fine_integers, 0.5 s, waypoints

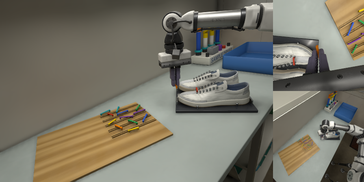R 645 -219 946, 2 0 -100, 60 80 1, 5. Base. Camera 261 297 1212, 71 -58 -40, -67 -72 -14
64511,-21877,94629,9798,29670,138,536,0,0,0

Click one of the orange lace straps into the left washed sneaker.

61038,-33675,92129,14550,27754,85,34,29,33,5
